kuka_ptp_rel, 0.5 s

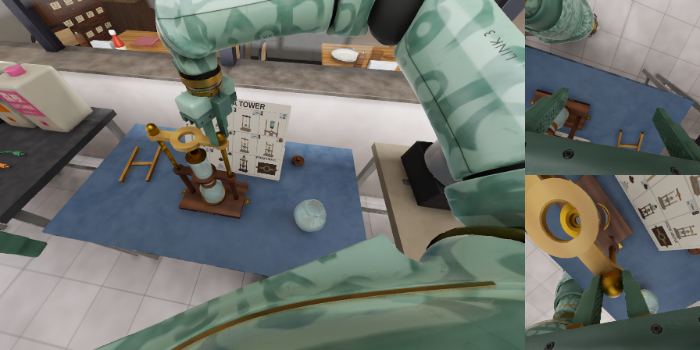R joints 115 15 -102 92 138 -99 68, 467 -27 341, 0 -1 -100, 59 -80 1, 25. L joints 106 80 -78 136 152 -129 -99, 318 323 373, 1 1 -100, 39 92 1, 110. Torso joints 331. Base. Camera 137 -24 635, 53 -18 -83, -33 -95 0

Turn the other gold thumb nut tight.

R: PTP_REL {A1 2.07, A2 -0.49, A3 -2.73, A4 -0.11, A5 0.80, A6 2.90, A7 10.77}
R: GRIP(10.8)
L: PTP_REL {A1 -0.02, A2 -0.06, A3 -0.02, A4 -0.06, A5 -0.03, A6 0.00, A7 0.00}
L: GRIP(110.0)
